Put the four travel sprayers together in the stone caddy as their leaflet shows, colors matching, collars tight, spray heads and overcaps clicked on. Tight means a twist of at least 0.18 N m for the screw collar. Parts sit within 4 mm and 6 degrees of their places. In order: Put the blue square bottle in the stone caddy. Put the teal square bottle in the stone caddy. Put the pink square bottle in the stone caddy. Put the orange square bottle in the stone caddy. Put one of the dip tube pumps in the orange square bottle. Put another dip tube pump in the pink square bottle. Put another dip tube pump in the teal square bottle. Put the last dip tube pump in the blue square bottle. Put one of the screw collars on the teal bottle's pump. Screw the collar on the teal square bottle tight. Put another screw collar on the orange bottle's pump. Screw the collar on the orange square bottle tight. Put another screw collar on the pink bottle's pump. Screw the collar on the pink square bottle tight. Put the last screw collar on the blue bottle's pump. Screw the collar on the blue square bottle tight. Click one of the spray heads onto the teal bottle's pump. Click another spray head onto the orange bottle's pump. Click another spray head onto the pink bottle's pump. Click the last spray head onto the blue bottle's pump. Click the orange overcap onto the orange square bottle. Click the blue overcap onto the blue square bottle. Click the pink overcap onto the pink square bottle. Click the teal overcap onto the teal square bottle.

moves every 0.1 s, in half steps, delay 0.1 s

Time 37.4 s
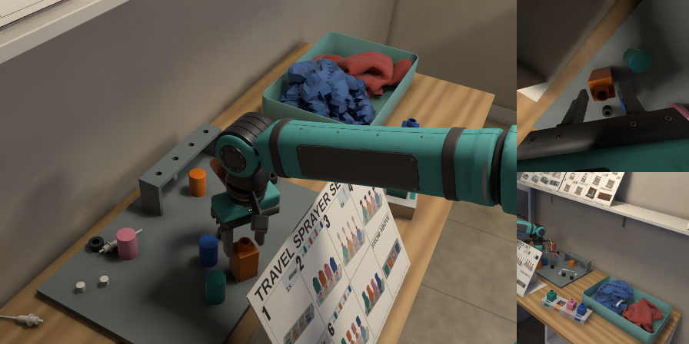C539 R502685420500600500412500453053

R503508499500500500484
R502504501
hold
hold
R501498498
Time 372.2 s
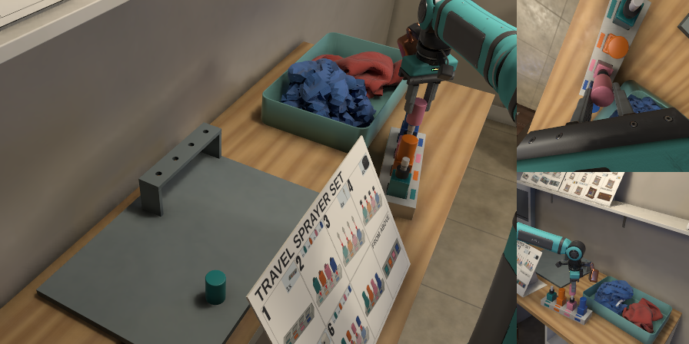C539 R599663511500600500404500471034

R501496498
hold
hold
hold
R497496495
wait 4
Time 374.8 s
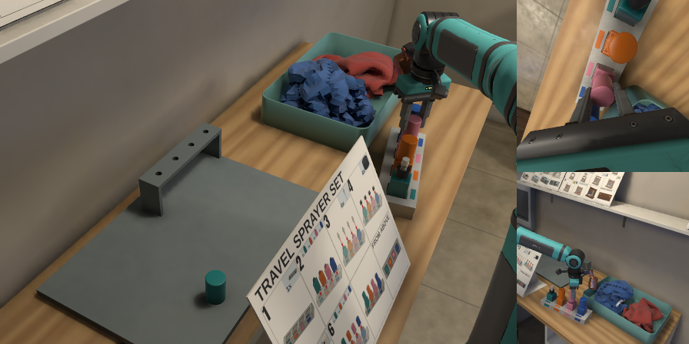C539 R598675511500600500404500472036

R501522496
R501522496
R501520498
R501524498
R501524498
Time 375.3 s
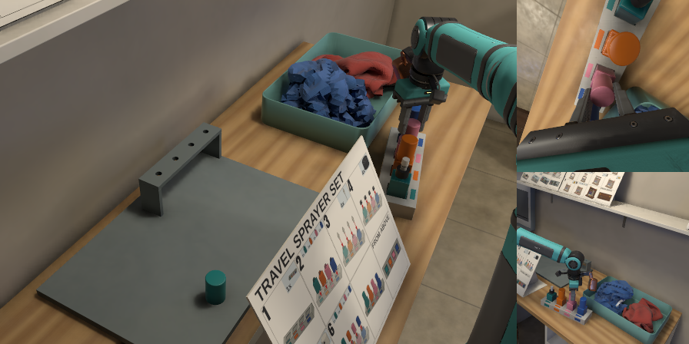C539 R598678511500600500404500472036

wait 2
R501512498
R501502498
R501488498
R501476496
R501470496
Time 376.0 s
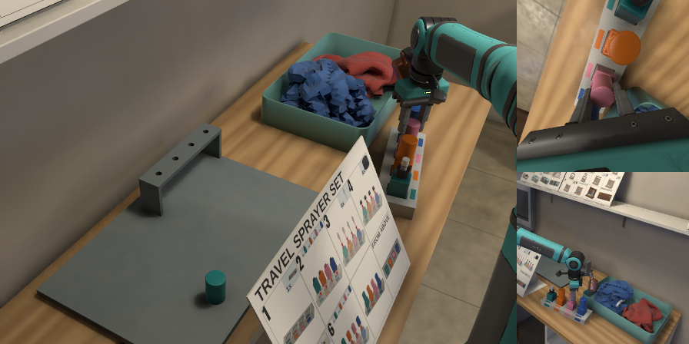C539 R598678511500600500404500472036

R499472496
hold
hold
R501494498
hold
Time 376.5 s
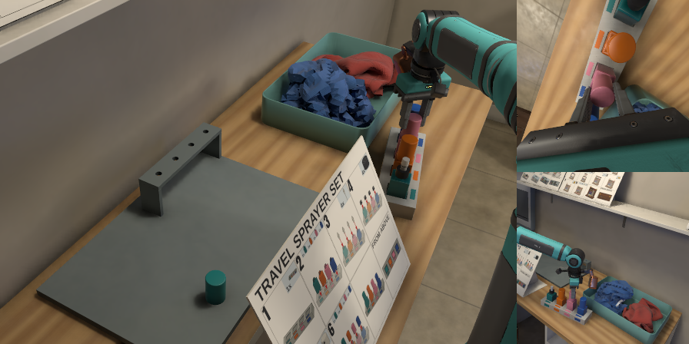C539 R598674511500600500404500472036

hold
hold
R501506496
R501514496
R501518496
R499514498
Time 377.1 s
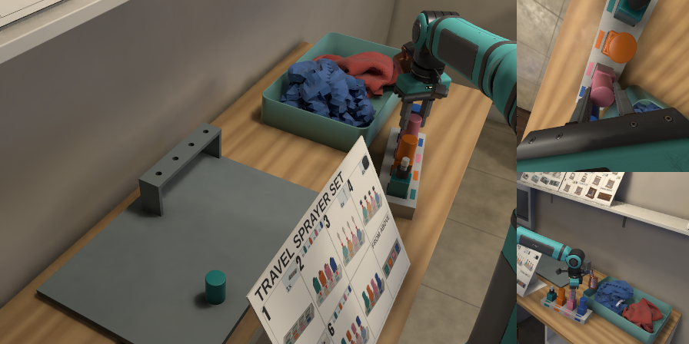C539 R598675511500600500404500472036

R499508498
R499504498500500500513
hold
hold
hold
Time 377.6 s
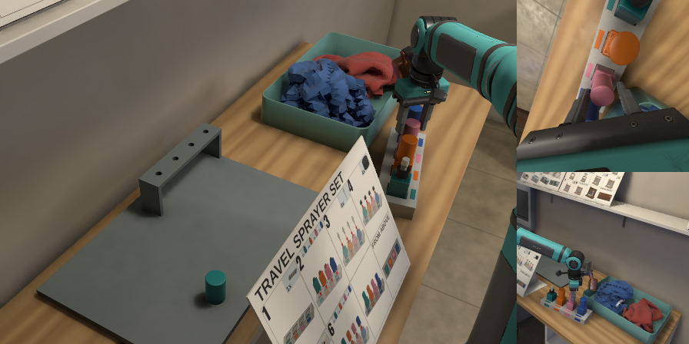C539 R598677511500600500404500472049

R501494498
R501472498
R501444496
R498406493
R489380486
R463380462
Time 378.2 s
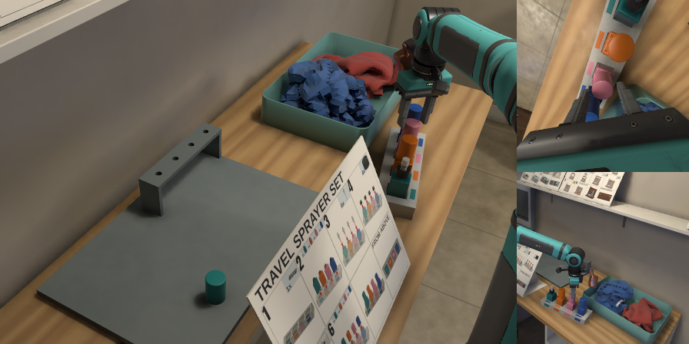C539 R598670511500600500404500472049

R436396435
R408430410
R395458396
R389482390
R387492387
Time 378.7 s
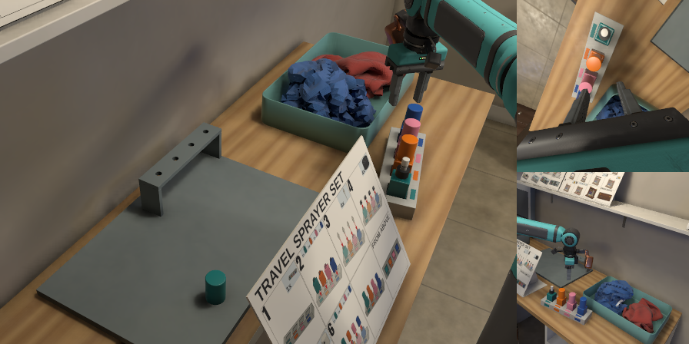C539 R585651498500600500404500472049

R386498387
R386498387
R386500387
R386500385
R384498386
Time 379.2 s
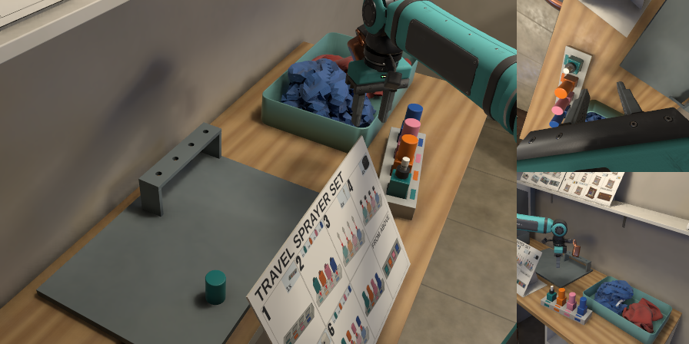C539 R561651475501600500404501472049

R384500386
R385500387499502502500
R385500387499506502500
R389498390503524503500
R391500394505542504500
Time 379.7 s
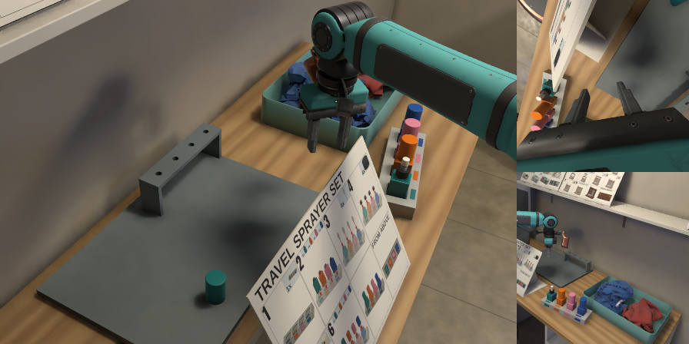C539 R537651452501600501404501473049

R397500400508560502500
R402500406508570501500
R408502411510576501500
R413508415510580500500
R416518418510580498500
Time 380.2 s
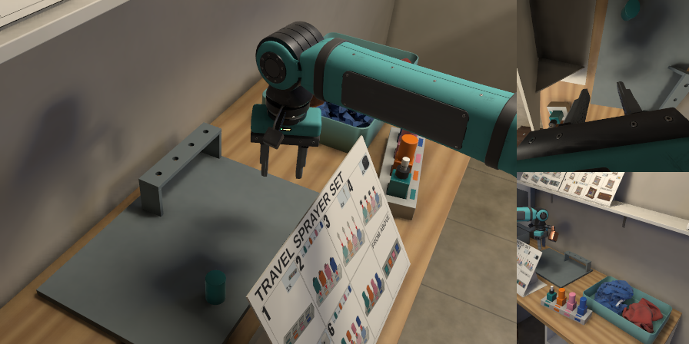C539 R516651432502600506401501512049

R422530423510582497500
R427548427509580496500
R436564433509580495500
R445586441508580494500
R454600450506576494500
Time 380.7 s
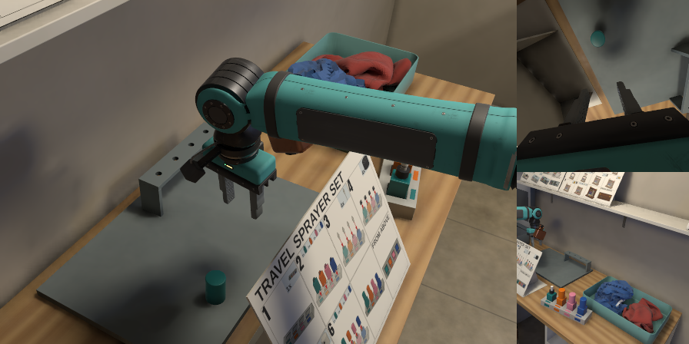C539 R500658416509599511424500565049

R462606457505568494500
R468600464503556495500
R474584470502542496500
R481564478500528496500
R489536486499516498500
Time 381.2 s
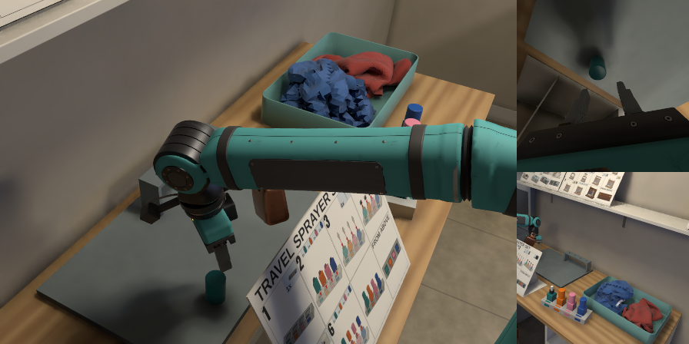C539 R491678407518598508461499592049

R496516493
hold
hold
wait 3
R504498501
hold
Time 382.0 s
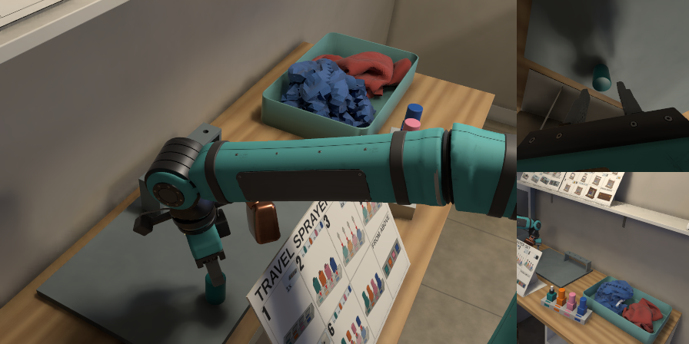C539 R490683405520598506468500595049

hold
hold
R504516501
R504536499
R504546499
R504542499
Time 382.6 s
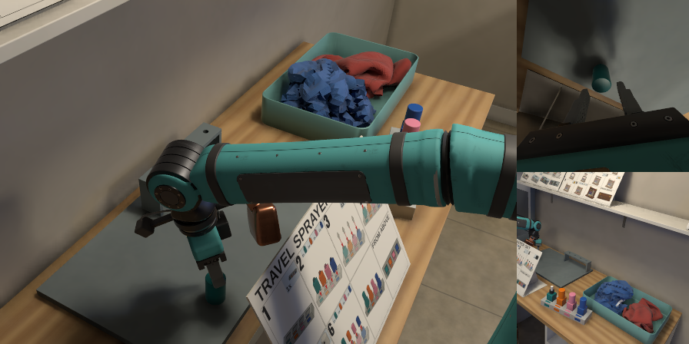C539 R490686406520598506468500595049

R502532498
R502524500
R502516500
R502510500502500500479
hold
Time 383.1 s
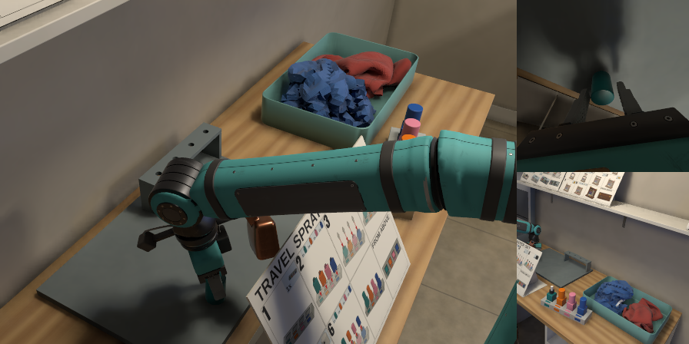C539 R490693406520598506468500595049

hold
hold
R502496500
R503476505500500502492
R505452513
R510424537
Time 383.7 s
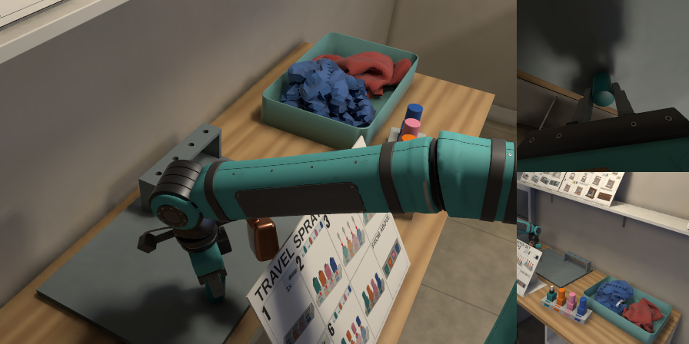C539 R490693406520598507468500595034

R519406564
R524396585500500500504
R529392597
R539396601
R554406603
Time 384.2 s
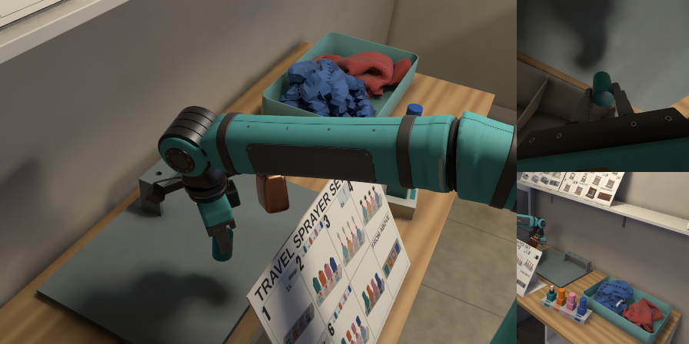C539 R493675419519598506468500595034

R577428602
R599448598
R612466595
R618474593
R623478592
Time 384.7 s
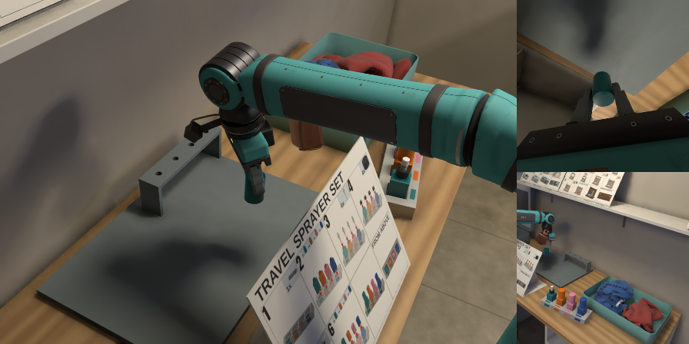C539 R509660440519598506468500595034

R623480592
R625480590
R625482590
R626484587
R629490581
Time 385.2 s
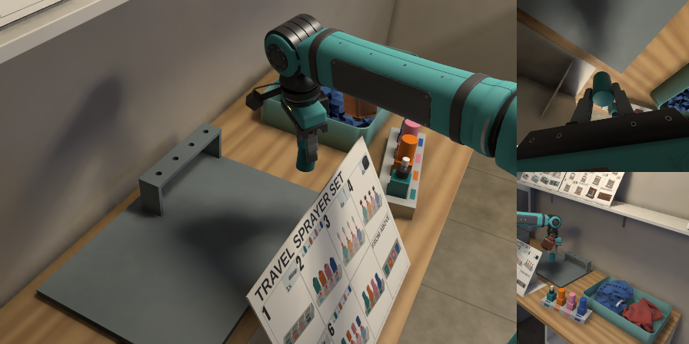C539 R534656459519598506468500595034

R634500568
R642512553
R645522540
R645528530
R636530523
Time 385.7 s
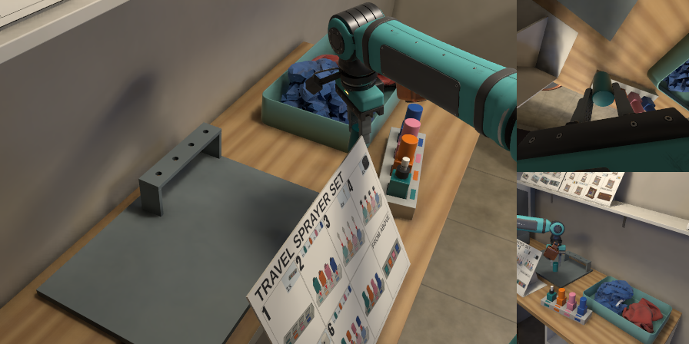C539 R562657473519598506468500595034

R623528518
R597522514
R572516508
R542510506
R522504501
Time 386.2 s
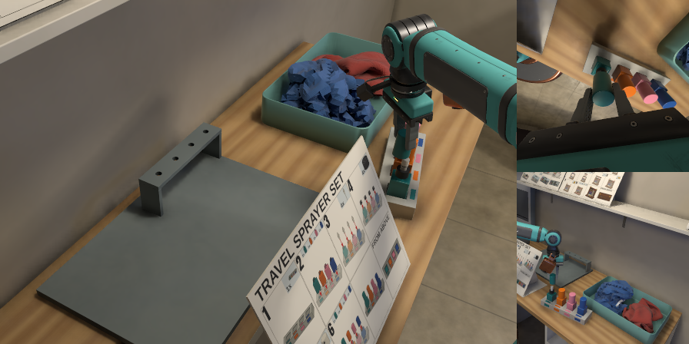C539 R585662477519598507468500595034

hold
hold
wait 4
R499500496
hold
hold
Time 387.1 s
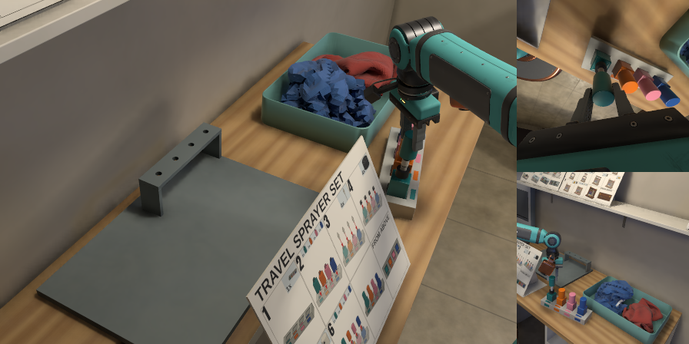C539 R588663478519598507468500595034

hold
hold
R500510498
R500522500
R500534500
R500536500
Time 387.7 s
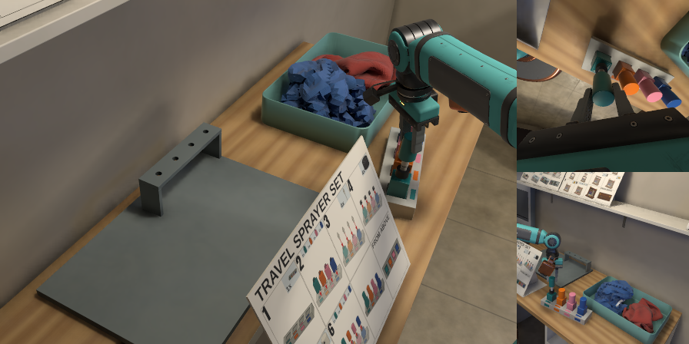C539 R588665477519598507468500595034

R500532498
R501526496
R500520498
R500516498500500500490
R500516498
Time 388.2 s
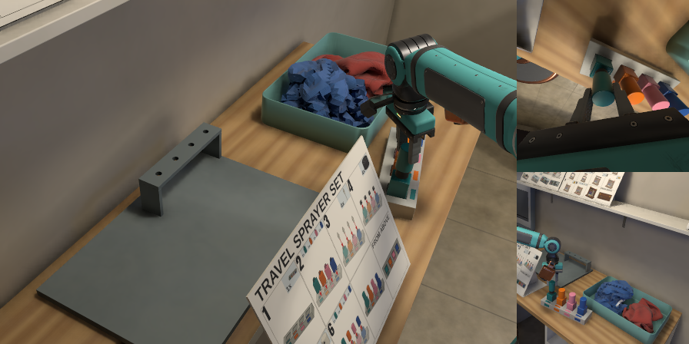C539 R588671478519598507468500595035

R500516498
hold
hold
hold
hold
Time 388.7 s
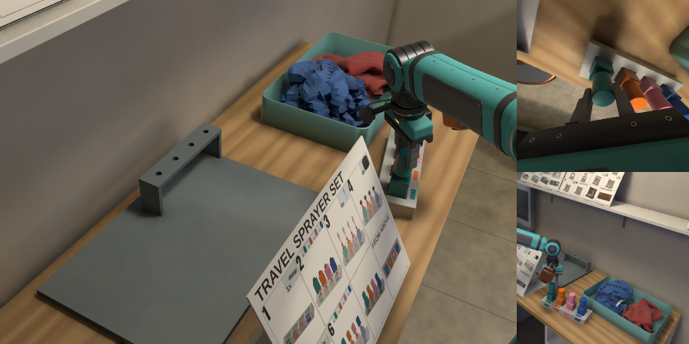C539 R588675478519598507468500595036

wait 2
R500504498
R500510498
R500518498
R501522496
R501522496
R500522498
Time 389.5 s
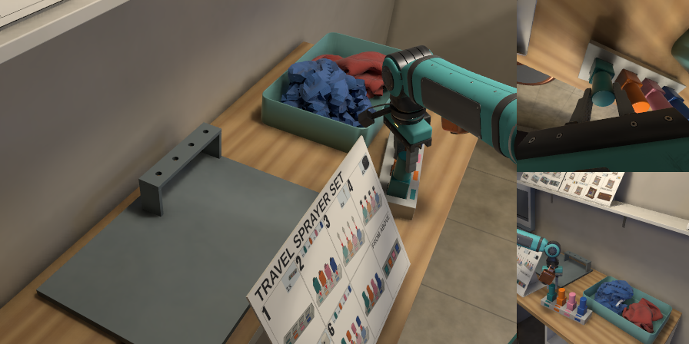C539 R588677478520598507468500595036

R500524498
R500526498
hold
R500524498
R500514498
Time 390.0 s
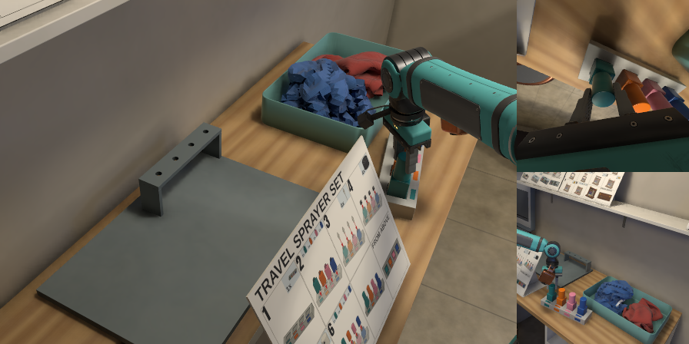C539 R588677478520598507468500595036

R500502498
R502490498
R502478498
R500472498
R501474496
R500484498
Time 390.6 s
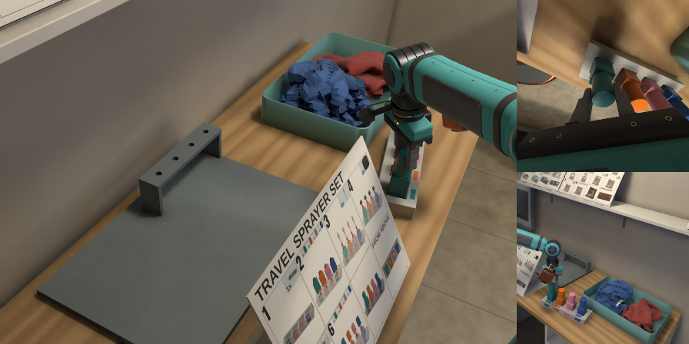C539 R588675478519598507468500595036

hold
hold
R500496498
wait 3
R500508498
R500518498
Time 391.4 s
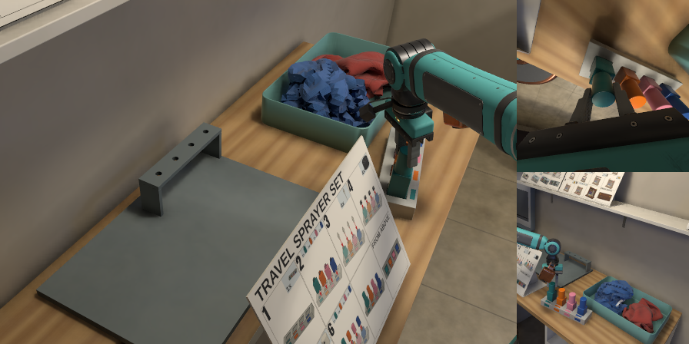C539 R588673478519598507468500595036

R500522498
R500516498
R501508496
R501504496500500500513
hold
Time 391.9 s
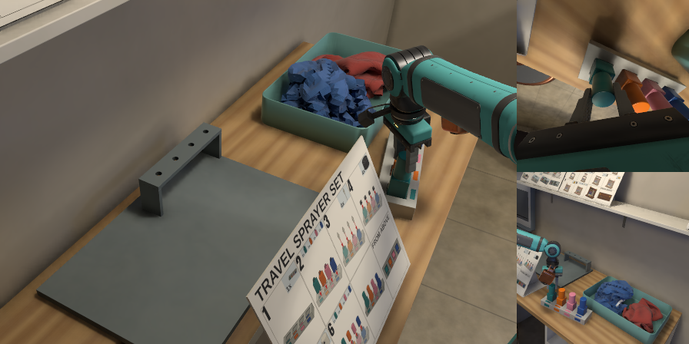C539 R588677478519598507468500595036

hold
hold
R500494498
R500478498
R502456498
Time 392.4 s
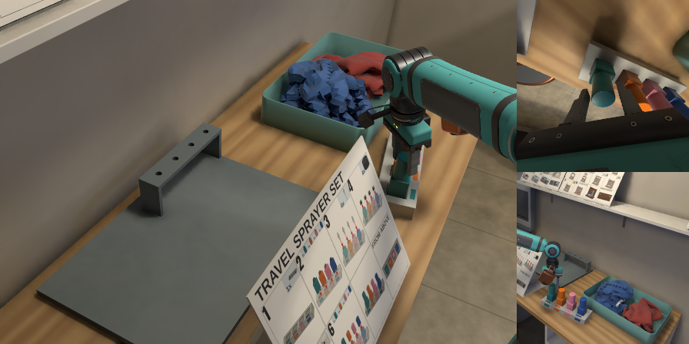C539 R588677478520598507468500595049

R515432499
R531418501
R553426502
R567440503
R567460503
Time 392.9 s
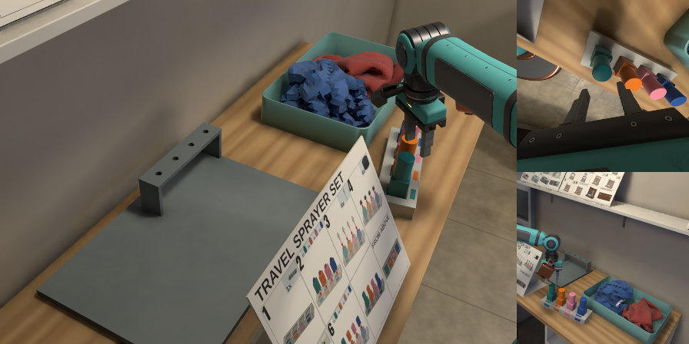C539 R593664478519598507468500595049

R553474502
R533486499
hold
hold
hold
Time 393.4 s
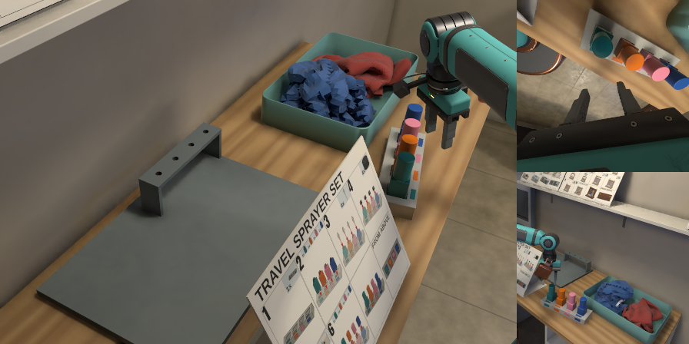C539 R602660479519598507468500595049

hold
hold
hold
hold
hold
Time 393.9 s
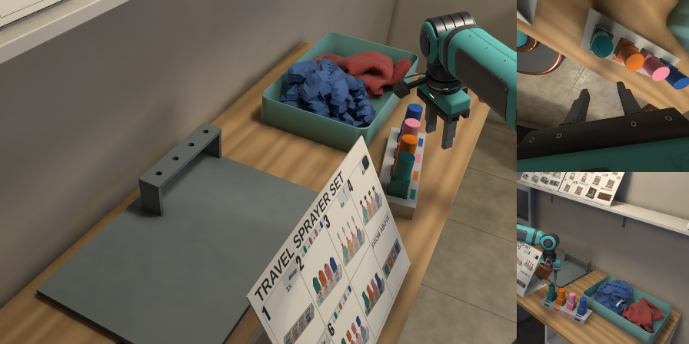C539 R602660479520598507468500595049

hold
hold
hold
hold
hold
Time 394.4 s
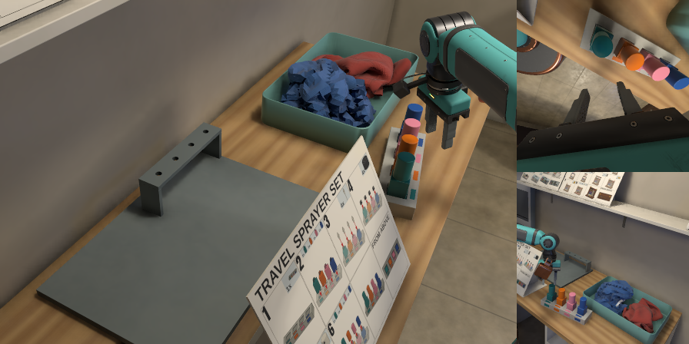C539 R602660479520598507468500595049

done
